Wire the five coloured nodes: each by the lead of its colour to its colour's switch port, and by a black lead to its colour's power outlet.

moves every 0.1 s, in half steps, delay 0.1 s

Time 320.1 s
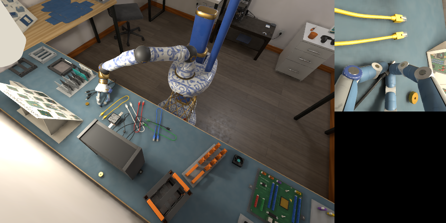C558 R398735407486569429408464483007t500487645i506503643m488508646e475650438

R500488500
R500472500
R500454500
R500440500500502500500
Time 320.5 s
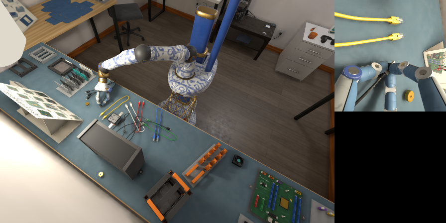C558 R398730407486569429408464483007t500487645i506504643m488507646e476647438

R500430500e520462491
R501424498500502500500e521460492
R502422497500504500500i499500500m505493497
R501422498500504500500i500501500m504493497
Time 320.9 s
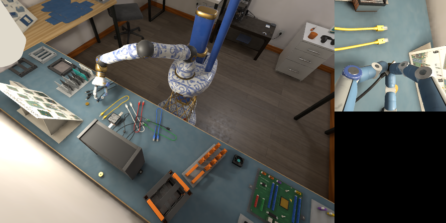C558 R398714406484569429408464485007t500487645i506504643m488507646e481638437

R503422499500504500500
R501424498500504500500
R502422497500504500500
R504424498500504500500
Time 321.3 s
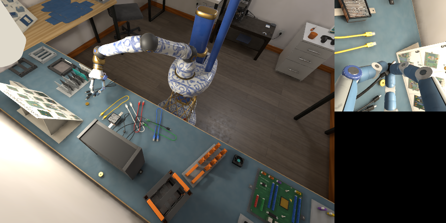C558 R399698406482569430408464488008t500487646i506504643m488507646e486629437

R504424498500504500500e524468499
R503422495500504500500e524470499
R504422493500504500500e523470500
R506424494500504500500e524472503
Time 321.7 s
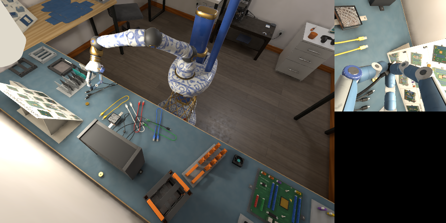C558 R400682405479569431407464491008t500487646i506504643m488507646e491622437

R505422496498504499500e523474505
R506422494498504499500
R507424493500504500500
R509424494500504500500
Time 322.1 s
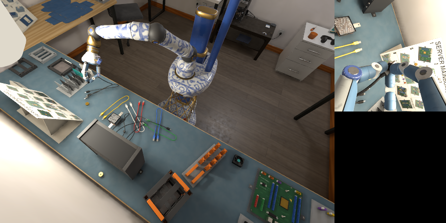C558 R401666404477569431407464494008t500487646i506504643m488507646e495616438

R509424494500504500500
R510424492
R511422490500504500500
R511424490
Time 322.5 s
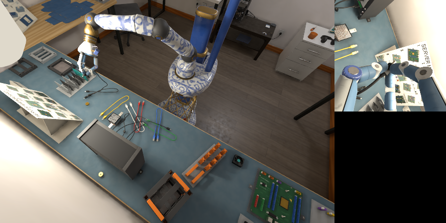C558 R403650403475569432407464497008t500487646i506504643m488507646e499612440

R512424488499504502500e510490504
R512426488t500505498i499498499m506493496e508494502
R516426486498502499500t500506497i497497498m507492495
R515430488498502499500t500508497i496497498m509491494
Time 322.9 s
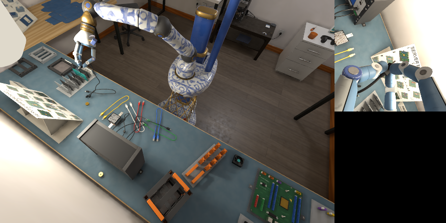C558 R406634401474569433407464499007t500487646i505503642m488507646e501610441

R515440488500502500500t500509496i495497497m510490493
R512452488500502500500t500510495i495497497m512489492
R510464492t500510494m513488491
R506474494t500509495i499499499m510490493
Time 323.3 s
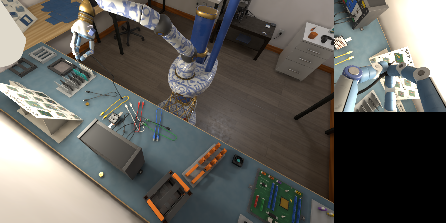C558 R408623398473569433407464501003t500487645i502501641m488507646e501609443

Rt500507497i501501501m507491495
R501496498
Ri501501501
hold
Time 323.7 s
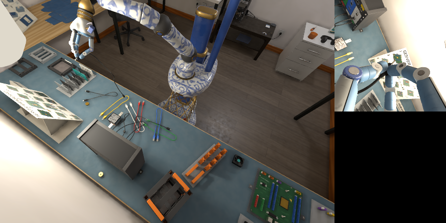C558 R409622398473569433407464501004t500487646i503502641m488507646e501609443

hold
hold
R500500500500502500500
R503500499
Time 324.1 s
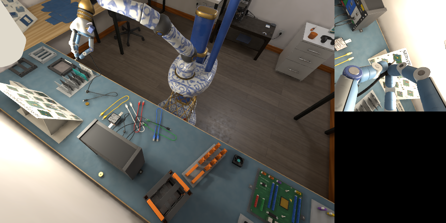C558 R408622398472569433407464501005t500487646i503502641m488507646e501609443

R519498488
R538498476
R552498469500502500500
R558498467502504501500i499499499
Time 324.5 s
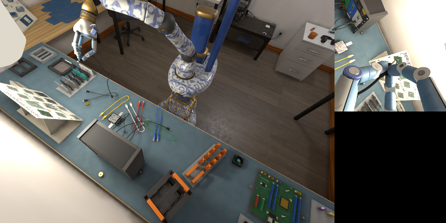C558 R414622394472569433407464502005t500487646i503502641m488507646e506606442

R574498456502504501500t500508495e585464484
R595498441503504499500t500509495i498498498m509489493e601462492
R611498430501506498500t500510494i497497497m511488492e609460506
R617496424501506498500t500511495e604464522
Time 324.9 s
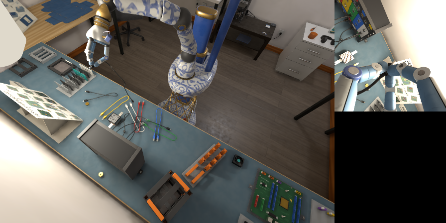C558 R433622382469569434407464505004t500487645i503501640m488507646e530596440

R619496420503504499500e592472530
R618498418502504501500i498498499e577480531
R619498413500504500500t500507496i502501502m507491495e569488521
R615498411501504498500i503501502
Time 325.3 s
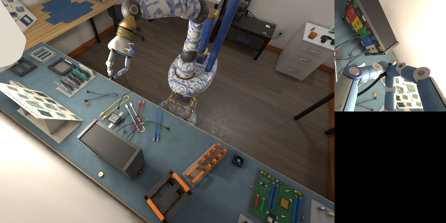C558 R457622366466569436407464509004t500487646i502501640m488507646e547592446

R613500407501504498500
R610502408501504498500t500508496i501500501
R605502405501506498500
R604502399t500506497i502501501m504492496e556534438
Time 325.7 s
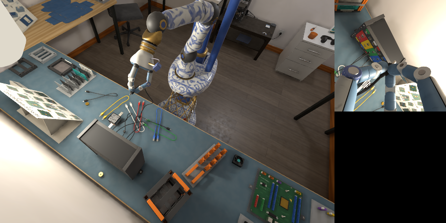C558 R479622346464570438407464513005t500487645i504502642m488507646e558594440

R597504395500504500500t500507497i500501500m506491496
R590506391500506500500i499500499m507491495
R581508388500506500500i499500500m506492496
R572512387499504497500i498499499m508491494
